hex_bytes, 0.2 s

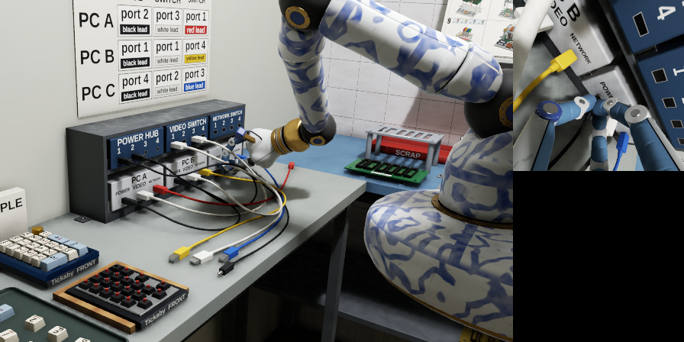R -52 334 1156, -77 46 44, 24 -44 87, 1, tips 0 -11 146, 0 0 143, -10 8 146. Base. Camera 383, 2 29 96, 100 -6 0

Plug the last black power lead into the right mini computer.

7F67F37E6800800800FFB80078B82C88D855841780846840800800800
